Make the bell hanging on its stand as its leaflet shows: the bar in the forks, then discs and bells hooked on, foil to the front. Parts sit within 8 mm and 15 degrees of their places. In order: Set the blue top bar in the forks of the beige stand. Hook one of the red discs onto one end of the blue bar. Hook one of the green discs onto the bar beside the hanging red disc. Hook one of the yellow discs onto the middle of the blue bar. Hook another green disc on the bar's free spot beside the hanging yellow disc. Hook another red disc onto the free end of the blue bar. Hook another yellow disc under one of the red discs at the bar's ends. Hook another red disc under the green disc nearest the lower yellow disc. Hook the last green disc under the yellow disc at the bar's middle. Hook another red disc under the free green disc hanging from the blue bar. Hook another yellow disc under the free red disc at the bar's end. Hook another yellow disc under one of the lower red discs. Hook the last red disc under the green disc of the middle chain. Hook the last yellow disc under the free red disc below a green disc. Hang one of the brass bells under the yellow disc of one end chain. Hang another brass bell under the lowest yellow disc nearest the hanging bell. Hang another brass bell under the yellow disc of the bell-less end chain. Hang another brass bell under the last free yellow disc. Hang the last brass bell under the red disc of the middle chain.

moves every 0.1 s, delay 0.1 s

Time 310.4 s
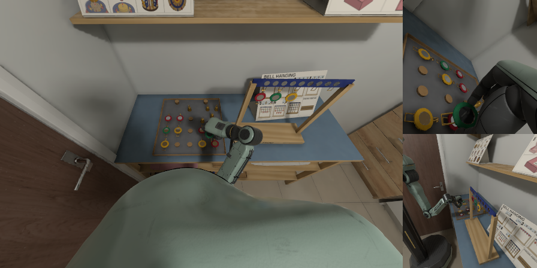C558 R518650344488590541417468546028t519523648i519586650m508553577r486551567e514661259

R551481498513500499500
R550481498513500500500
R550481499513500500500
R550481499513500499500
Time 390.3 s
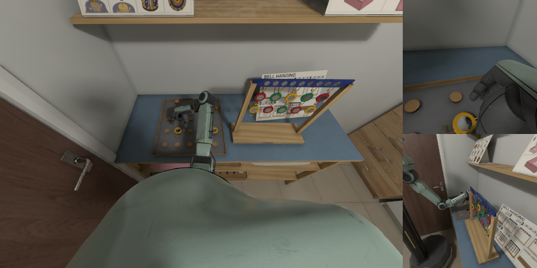C558 R464670370474589462418500557046t519512649i519600650m507553589r487548580e501647296

hold
R500499500501500500500
hold
R500502500t500501500i500499500
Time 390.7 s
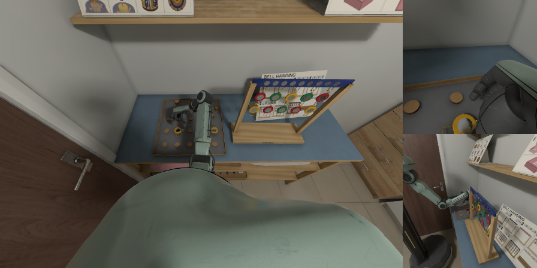C558 R463670370474589462418500557046t519512649i519600650m507553589r487548580e501647297

R500511500t500505500i500495500
R500519500500499500500
R500521500i500495500
R499519500t500504500i500495500
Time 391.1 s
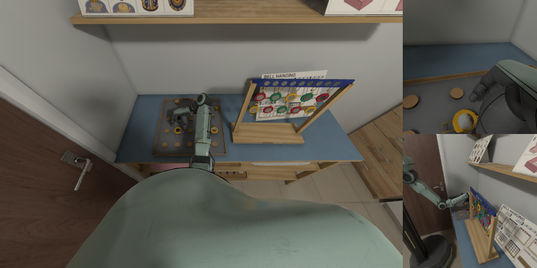C558 R463677370474589462417500556039t520516649i519596650m507553589r487548580e501648295

R500513500t500504500i500495500
R500507500t500504500i500495500
R500503500t500504500i500495500
Rt500504500i500494500
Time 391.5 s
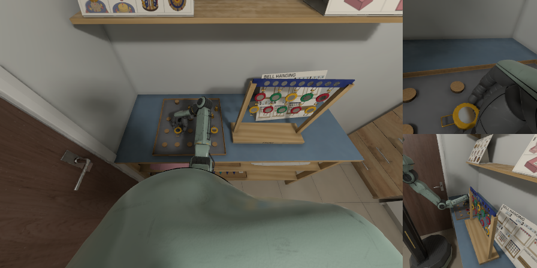C558 R463681371474589462417500556033t520520649i520590650m507553589r487548580e500648295

Rt500504500i500494500
Rt500505500i500494500
Rt500503499i500497499
Rt500508499i501493499m500500498r500501498
R500499500t500512498i501489498m501500496r500500496
R500490500501500501500t500513498i501489498
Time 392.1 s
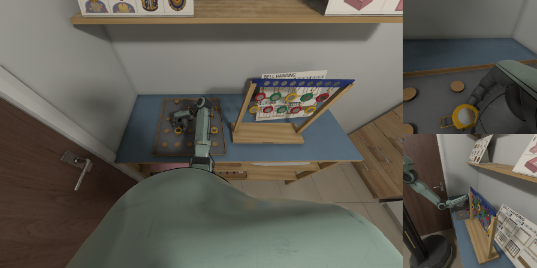C558 R463681370475589462417500556029t520521649i520586650m508553588r487549579e500648295

R503480499502500501500t500514498i501488498m500500496r500500496
R517475494507500500500t501513498m500500496r500500497
R532475487513500500500m500500496r500500497
R540478482516500501500m500500496r500501497
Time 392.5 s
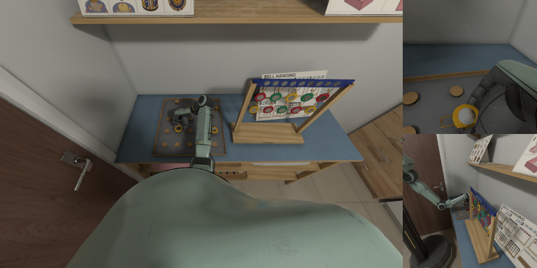C558 R468673369474592470417495556028t519523649i520586650m508553583r487548574e504651290

R543480481517500500500
R545483481517501500500i502487497m500500496r500501497
R546485480517501500500
R548487481516500500500m500501497r500501497
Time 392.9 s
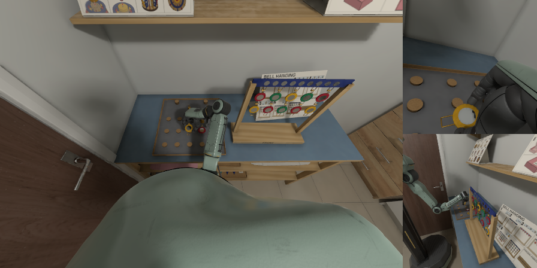C558 R487664362473596496418480554028t520523649i520586650m508553578r486550571e510656277

R549489482516500500500
R550491483516500500500
R550493484516499499500r500501499
R550493484516499499500
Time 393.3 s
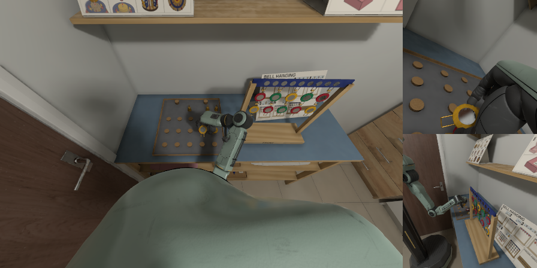C558 R512659355473593524419465546028t520523649i520586650m508554576r486551568e515659268

R551494484515500500500
R551494485515500500500
R551494486516500499500
R551494487517500499500
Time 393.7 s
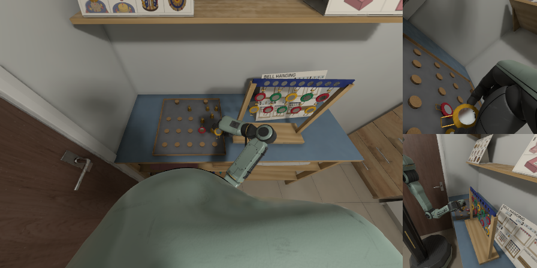C558 R531656350473586544419455537028t520523649i520586650m508554576r486551568e522659263

R551494489517501499500
R552494492517501499500
R552494496517500499500
R552494502517500499500
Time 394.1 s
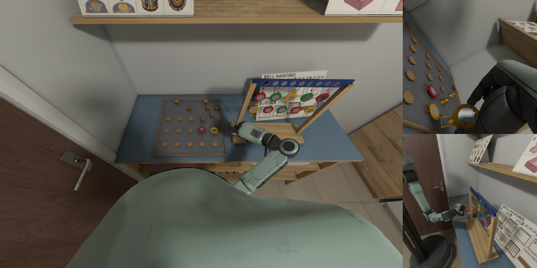C558 R554652346474571565419448525028t520523649i520586650m508554576r486551568e532656261

R551495508517500499500
R548495514516500499500
R544494518516500499500
R537494518514501499500
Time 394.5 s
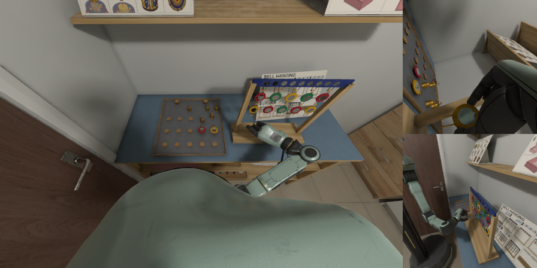C558 R575649351473552581418443510028t520523649i520586650m508554576r486551568e546648265

R528496516512502499500
R519497513508502498500
R512498511505501498500
R505499507
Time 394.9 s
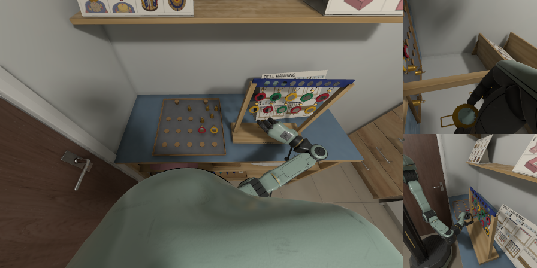C558 R586646358475539589418443501028t520523649i520586650m508554576r486551568e554642269

hold
R500499500500501500500
hold
R500500500
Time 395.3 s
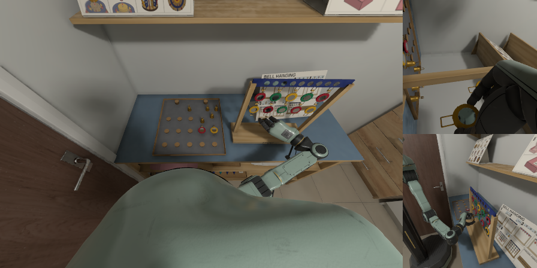C558 R587646359475538589417444501028t520523649i520586650m508554576r486551568e554642269

R500500505500500499500
R501500509501500498500
R501499509
R500500508
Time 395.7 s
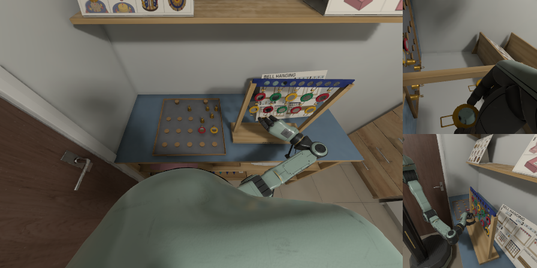C558 R587646361476538589417445501028t520523649i520586650m508554576r486551568e555641271

R500501506
R500501503
R500503501
R500506500
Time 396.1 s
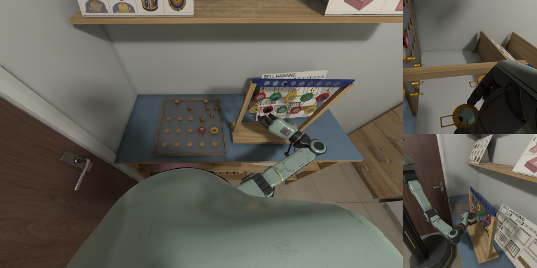C558 R588647364476538589417445501028t520523649i520586650m508554576r486551568e555640272

R500506500
R500504500
hold
hold
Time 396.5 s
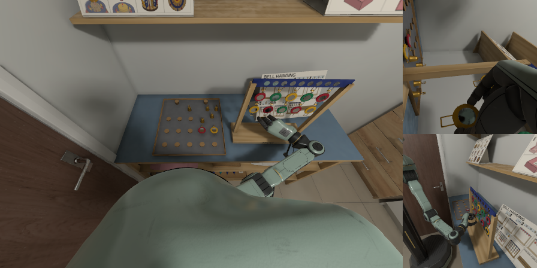C558 R588649364476538590417445501028t520523649i520586650m508554576r486551568e555640272

R499500500
hold
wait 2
R500500499t500506499i501494499
Rt500501500i500499500
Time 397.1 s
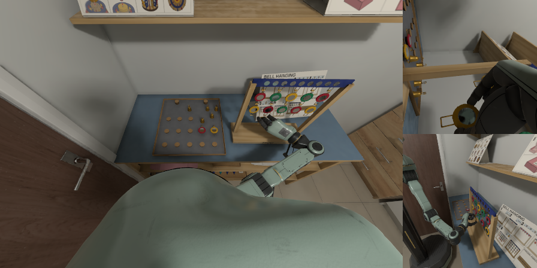C558 R587649364476538589417445501028t520523649i520586650m508554576r486551568e555640272

Rt500499500i500501500
hold
Rt500499500i500501500
Rt500499500i500501500
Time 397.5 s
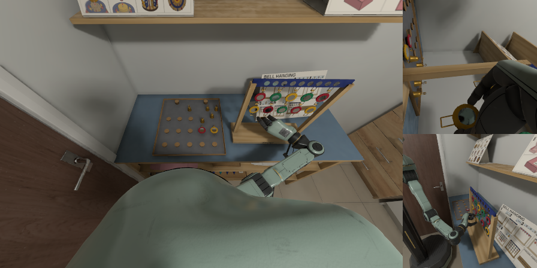C558 R587649364476538589417445501031t520521649i520588650m508554576r486551568e555640272

Rt500495500i500505500m500500501r500500501
Rt500492500i500509500m500499506r500498505
Rt500491500i500511500m500500507r500499506
Rt500495500m500500507r500499506
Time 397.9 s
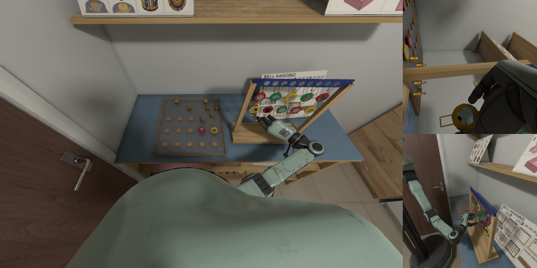C558 R587649364476538589417445501042t520514649i519596650m508553581r487550572e555640272

Rm500500507r500499506
Rm500499506r500499506
Rr500499504
hold
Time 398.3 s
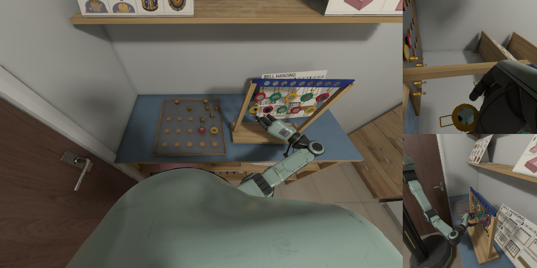C558 R587649364476538589417445501046t520511649i519600650m508552589r487549579e555640272

R500500495
R500500486r500500501
R494501479496500499500
R483503477490500499500
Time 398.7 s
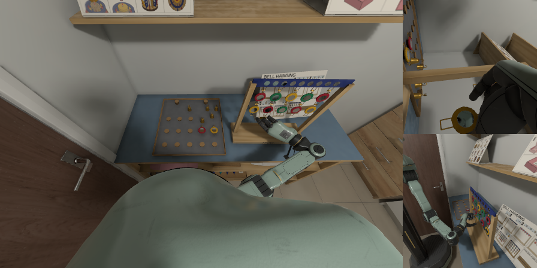C558 R586649358477540589416446502046t520511649i519600650m508552589r487549580e552643269

R472504479487500498500m500500501
R466505483486500497500
R462505487485500497500
R456505491484501497500
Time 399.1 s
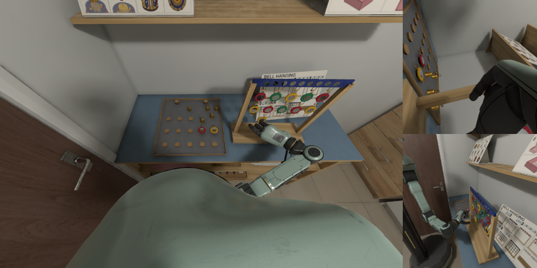C558 R573652350480559578414451515046t520511649i519600650m508552590r487549580e541652263

R450506495483501496500
R447506501483501497500
R447507507483502498500
R449508512483503498500
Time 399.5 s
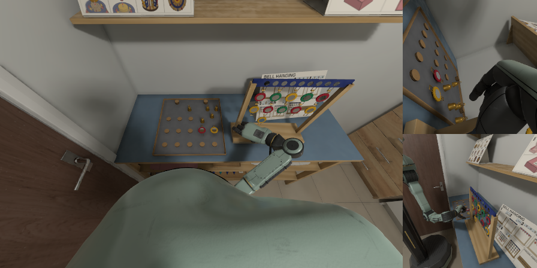C558 R550656349486579560412462530046t520511649i519600650m508552590r487549580e527658262

R450508515483503497500
R450508518483503497500
R450508521484504497500
R451508523484504496500
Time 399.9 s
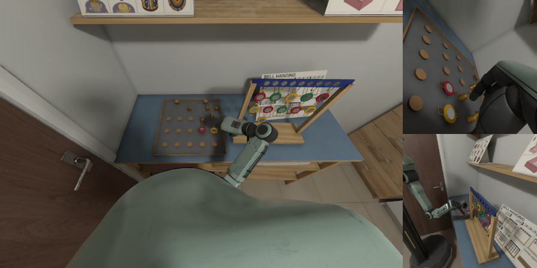C558 R528660356494592538413477543046t520511649i519600650m508552590r487549580e518659267

R452508524484505496500
R454509525485505497500
R459511524485504499500
R469512521487503500500
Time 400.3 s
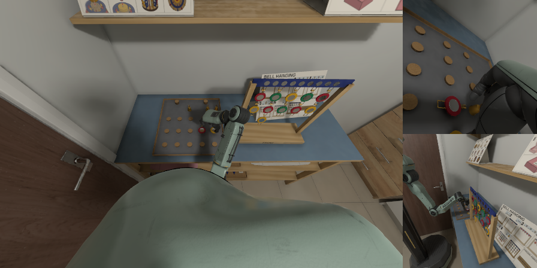C558 R509665365501599514416494553046t520511649i519600650m508552590r487549580e512656277

R479512518489503500500
R488511513492502501500
R493509507495501502500
R497505503
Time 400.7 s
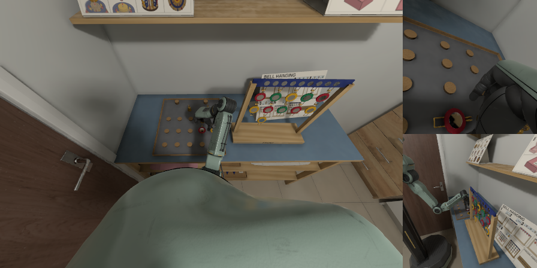C558 R502670370500600499418501557046t520512649i519600650m508552590r487549580e510653284

hold
hold
R501502500
R501510500500501500500t500504500i500496500
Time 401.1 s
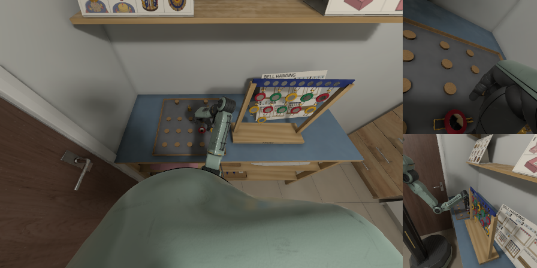C558 R502671370500600500417500556046t520511649i519600650m508552590r487549580e510653284

R501519500t500505500i500495500
R501521500t500505500i500495500
R500519500t500504500i500495500
R500513500t500504500i500495500
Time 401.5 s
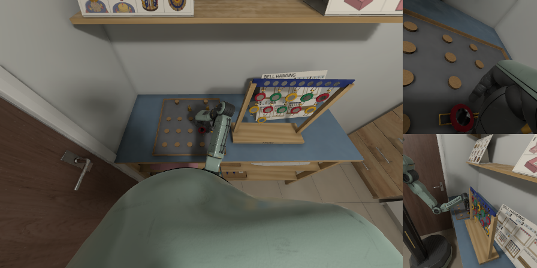C558 R502679370500600500418500557038t520517649i519594650m508552590r487549580e509655281

R500508500t500504500i500495500
R500503500t500504500i500495500
R500501500t500504500i500495500
Rt500504500i500495500
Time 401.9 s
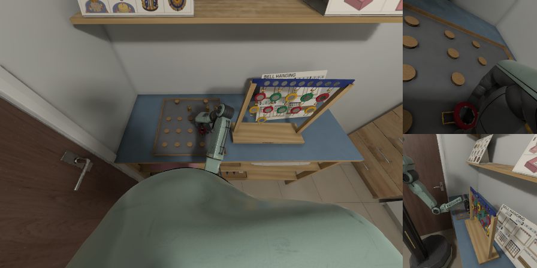C558 R502681370500600500418500557030t519521649i520588650m508552590r487549580e509655280

Rt500499500i500499500
Rt500504499i500495499m500500499r500500499
Rt501508498i501491498m500500496r500500496
R500498500t501512498i502489498
R500489499m500500496r500500496
R502479497502500500500t500512499i501489499m500500496r500500497
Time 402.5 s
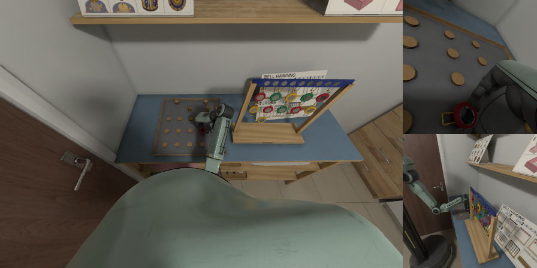C558 R502679370500600500418500557028t520523648i520586650m508552586r487549576e509655281

R511476486508499499500i501489498m500500496r500500497
R520477473514498499500t501511499m500500496r500500497
R530479467517498500500m500500496r500501497
R537480467518498501500
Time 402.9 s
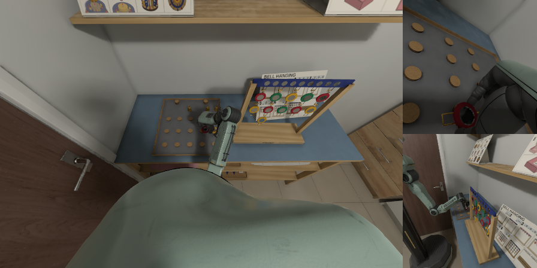C558 R511669361501598519417490555028t519523649i520586650m508553581r487549572e510659270

R542483469518499501500m500500496r500501497
R544486472517499501500
R547488475518498501500m500501497r500501497
R549489478518498502500
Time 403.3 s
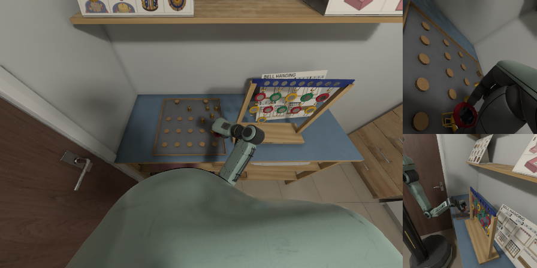C558 R530661350498589546416473547028t520523649i520586650m508553577r486550569e513662257

R549491482518499502500
R549493485518500501500
R548493489518500501500
R547492492518501500500
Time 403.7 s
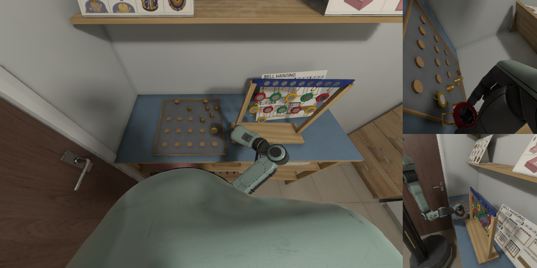C558 R553656344494570571417457535028t520523649i520586650m508554576r486551568e518661253

R548492495519501500500
R548493498519502500500
R549493503519502500500
R549492508518502500500
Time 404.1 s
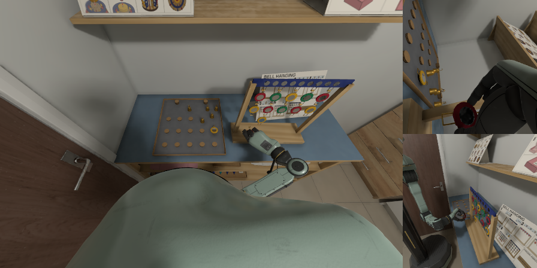C558 R575651345495546589418448523028t520523649i520586650m508554576r486551568e528659254

R546493511517502500500
R542494513516501501500
R538495514515501501500
R534497514514502500500
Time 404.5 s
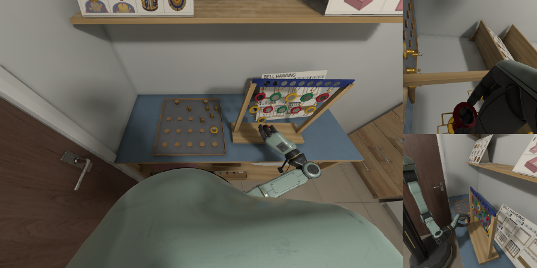C558 R591648350495526597419443511028t520523649i520586650m508554576r486551568e543652259

R530498514513503500500
R525499514512503501500
R521501513511503501500
R515501512508503500500
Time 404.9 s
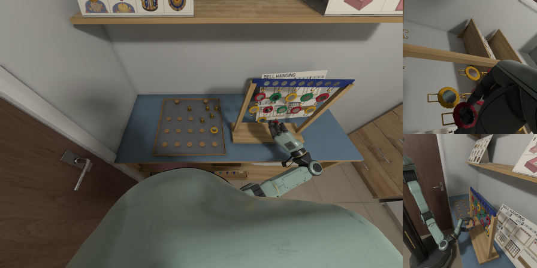C558 R603647356498506600420440502028t520523649i520586650m508554576r486551568e554643264

R508501510505502500500
R503501506
R500500502500501500500
hold
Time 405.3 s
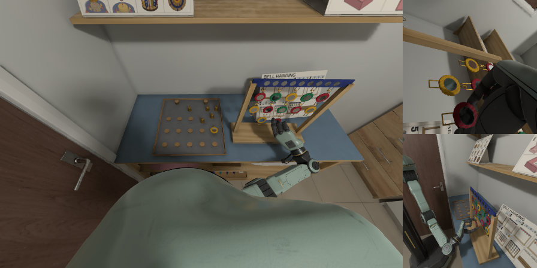C558 R605647359500501600420440501028t520523649i520586650m508554576r486551568e557641267

hold
R501500504
R501500508500501500500
R501499510
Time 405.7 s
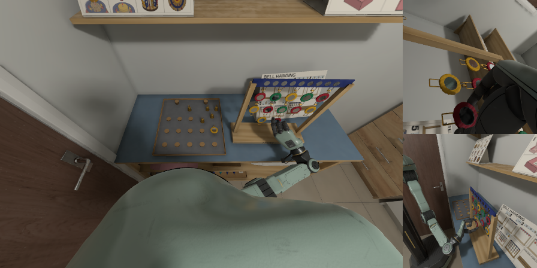C558 R605647361501501600420440501028t520523649i520586650m508554576r486551568e557640268

R500500508
R500500505
R500502503
R500504502
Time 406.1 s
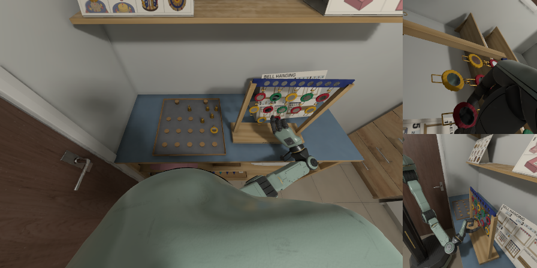C558 R605647363501501600420440502028t520523649i520586650m508554576r486551568e558639269

R499506501
R500505500
R500504500
hold
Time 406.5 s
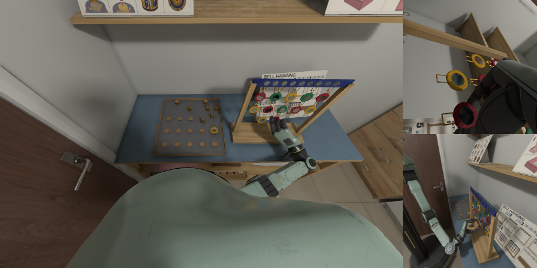C558 R605649364501501600420440501028t520523649i520586650m508554576r486551568e559638270

R500501500
hold
hold
Rt501509499i500492499r500501500
Rt500503500i500497500
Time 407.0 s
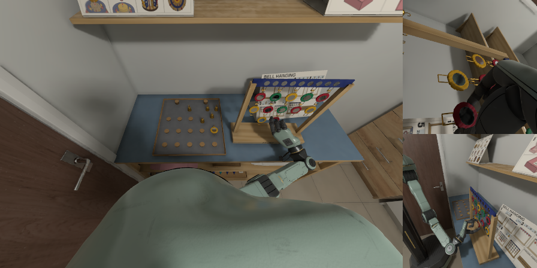C558 R605650364501501600420440502028t520522649i520586650m508554576r486551568e559638270

Rt500499500i500501500r500499500
R500500499r500499500
Rt500499500i500501500
Rt500499500
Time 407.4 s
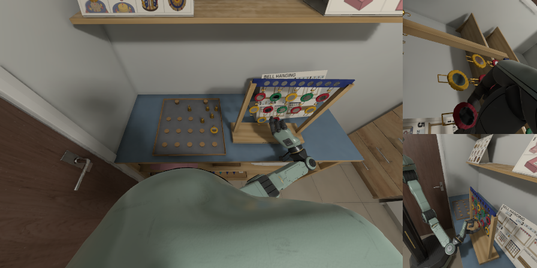C558 R605650363501501600420440502031t519521649i520588650m508554576r486550568e559638270

Rt500497500i500503500
Rt500494500i500507500m500499504r500499503
Rt500492500i500510500m500499508r500499506
Ri500509500m500498509r500498509
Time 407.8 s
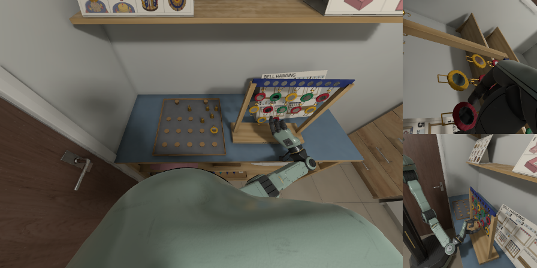C558 R605650363501501600420440502039t519515649i519594650m508553580r487549571e559638270

Rm500500507r500499507
Rm500500506r500499505
Rr500500503
hold
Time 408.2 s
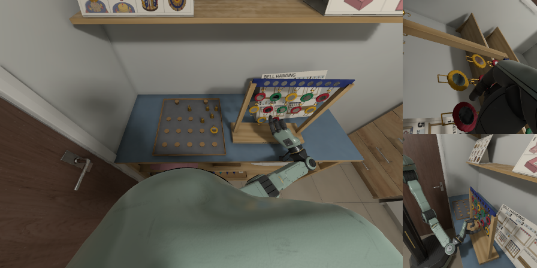C558 R605650363501501600420440502045t519512649i519600650m508552588r487548578e559638270

R499500498
R499499490
R499499483500500501500
R496499483496501503500m500500501
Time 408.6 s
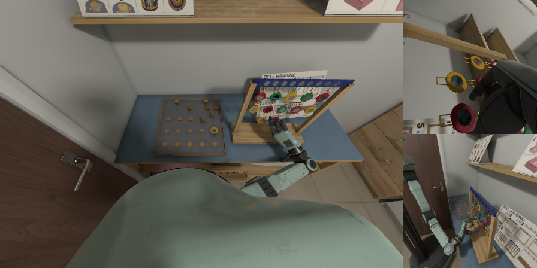C558 R605650358501503600421439503045t519512649i519600650m508552589r487548579e557640267

R491498486493502505500
R488498488491503506500
R486498489491505506500
R485497489491506505500
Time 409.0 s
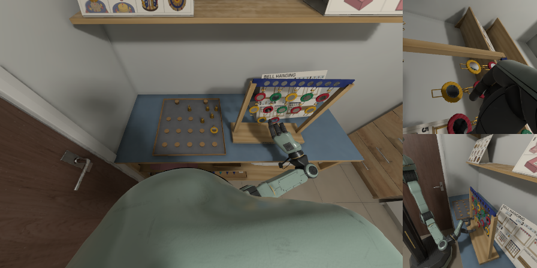C558 R601649354506516599426435515045t519512649i519600650m508552590r487548579e545650260

R483497489491506505500
R480497489490507506500
R477497489490508506500
R475497489489509506500
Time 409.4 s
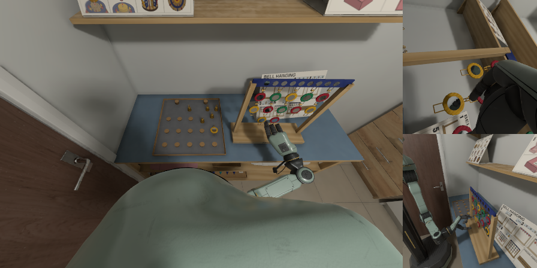C558 R592649349515532594434433534045t519512649i519600650m508552590r487548579e529658253

R474498490488510507500
R473499491488510507500
R472499492488510506500
R471501494488510506500
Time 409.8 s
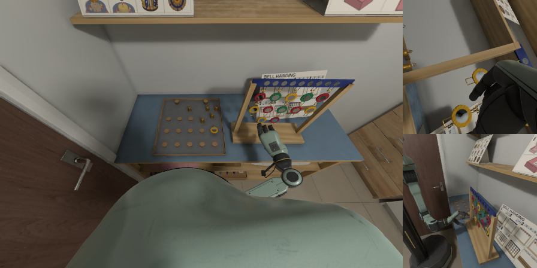C558 R581649344524552582448435556045t519512649i519600650m508552590r487548579e513663246

R470502495488511507500
R470503496488511508500
R470503498488510508500
R471504499488510508500
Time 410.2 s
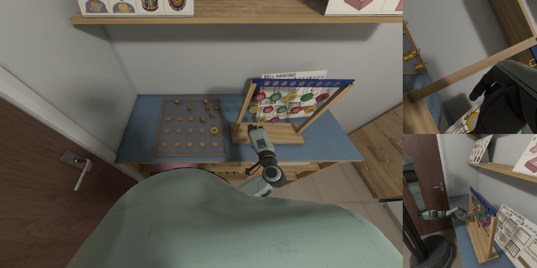C558 R568651342530569566466443575045t519512649i519600650m508552590r487548579e500665241

R471504500488510509500
R471504501488511509500
R471505502489511508500
R473504503490512508500
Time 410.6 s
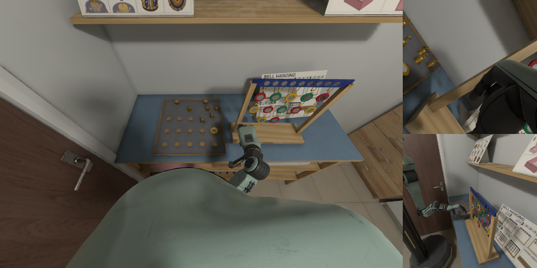C558 R555654341530583546487455589045t519512649i519600650m508552590r487548579e495665237

R475504505490513508500
R476505507491514508500
R478505510491515507500
R480506513492515506500
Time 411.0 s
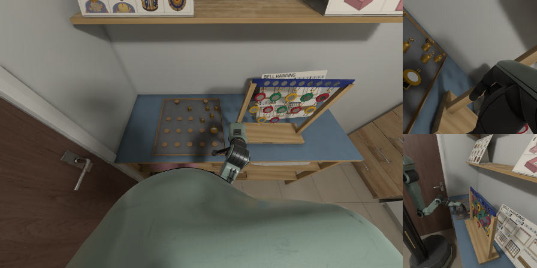C558 R544656343527592527512469594045t519512649i519600650m508552590r487548579e497665239

R481507516493515505500
R482508518493516505500
R482508520493517504500
R483509523493517503500
